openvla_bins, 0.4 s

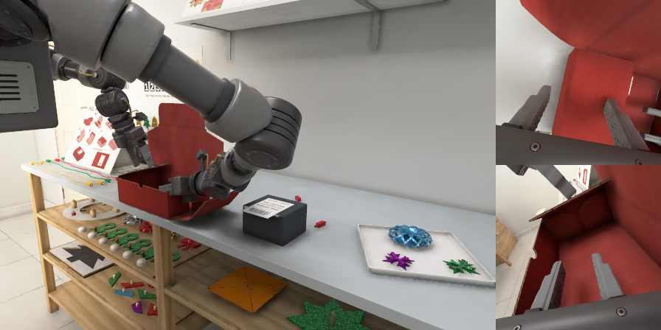R -232 72 969, -75 15 64, 65 4 76, 37. L -344 -7 1072, 31 87 39, 78 0 -62, 71. Base. Camera 1149, 1 -97 -22

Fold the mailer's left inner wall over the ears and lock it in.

128 128 128 128 128 128 87 133 160 130 140 125 142 90 128 128 128
